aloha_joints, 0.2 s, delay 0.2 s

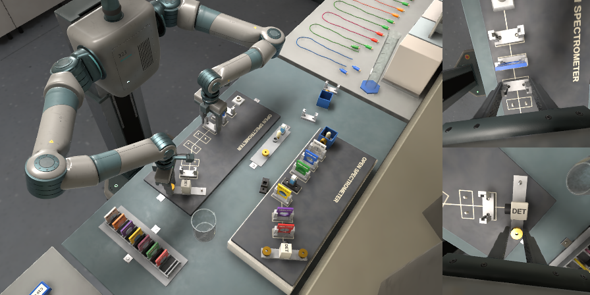R joints 104 48 -117 126 -92 71 46, 486 -240 27, 0 -1 -100, 50 -86 0, 34. L joints 78 29 -87 132 80 -96 12, 418 82 21, 0 1 -100, 100 0 0, 63. Torso joints 749. Base. Camera 1043 -646 1243, -35 45 -82, 78 62 0
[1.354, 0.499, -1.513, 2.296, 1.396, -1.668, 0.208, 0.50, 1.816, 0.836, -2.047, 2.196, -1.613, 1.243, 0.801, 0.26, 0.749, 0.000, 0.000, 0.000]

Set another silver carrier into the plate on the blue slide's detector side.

[1.349, 0.498, -1.517, 2.293, 1.389, -1.666, 0.206, 0.58, 1.823, 0.836, -2.055, 2.196, -1.611, 1.236, 0.082, 0.26, 0.749, 0.000, 0.000, 0.000]
